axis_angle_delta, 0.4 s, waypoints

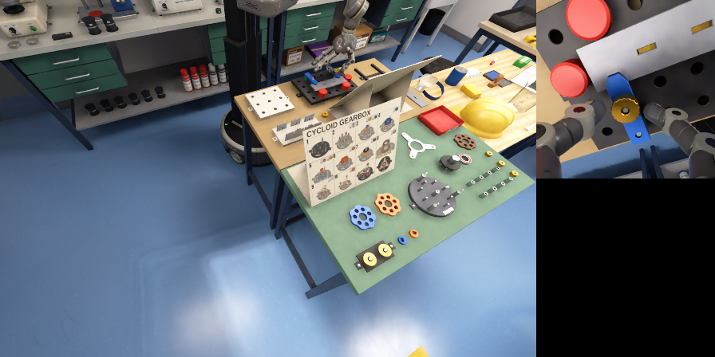R 497 66 903, 0 0 -100, -78 -62 0, 41, tips 0 -33 175, 30 122 158, 0 30 178, -30 123 158. Base. Camera 853 -1098 1588, -29 45 -84, 81 59 4

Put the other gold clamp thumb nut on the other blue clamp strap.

position: 0.1 -0.2 2.1; rotation: -0.05 -0.98 -0.19 0.2; gripper: 4.2; thumb: 0.0 0.0 0.0; index: 0.0 0.2 -0.1; middle: 0.0 0.1 0.1; ring: 0.0 0.1 -0.1
base: 0.0 0.0 0.0
